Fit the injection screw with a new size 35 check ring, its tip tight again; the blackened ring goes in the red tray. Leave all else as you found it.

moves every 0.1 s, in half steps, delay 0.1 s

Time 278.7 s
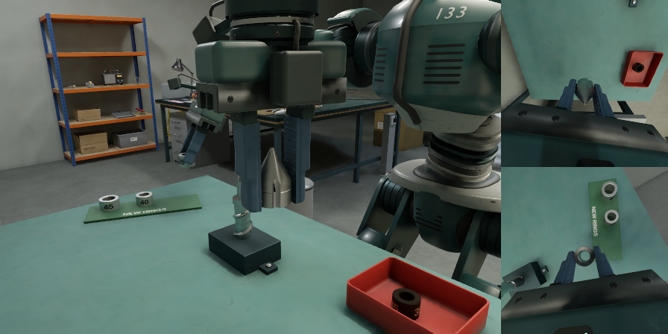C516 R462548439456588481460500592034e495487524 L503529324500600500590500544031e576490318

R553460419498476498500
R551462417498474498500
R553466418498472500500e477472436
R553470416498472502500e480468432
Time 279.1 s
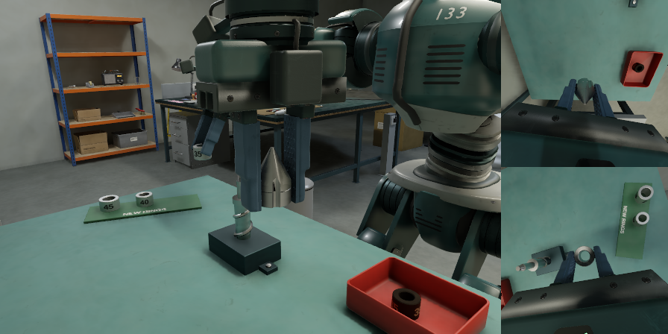C516 R474539422462588473443500582034e489481512 L503529324500600500590500544031e576490318

R553474416498474502500
R554478414498474502500
R553484416498474502500
R552490421498474502500
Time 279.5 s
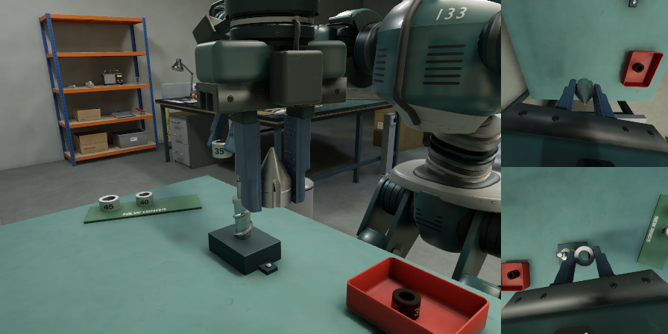C516 R485534403467588465428500569034e485476496 L503529324500600500590500544031e576490318

R537512445498482502500e493500447
R521532472498490502500e495510468
R508538490e495516487
R502530498e497514493
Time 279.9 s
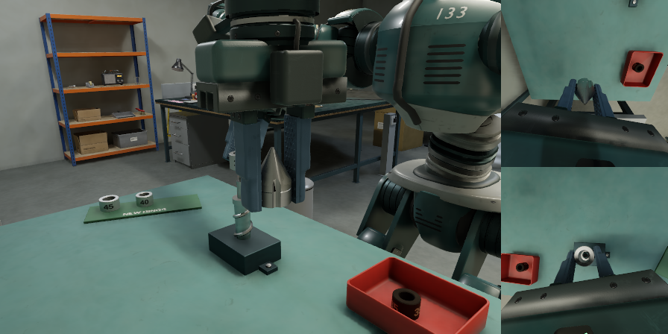C516 R492538393470587461420500561034e484476484 L503529324500600500590500544031e576490318

R500518500
hold
hold
hold
R500504502
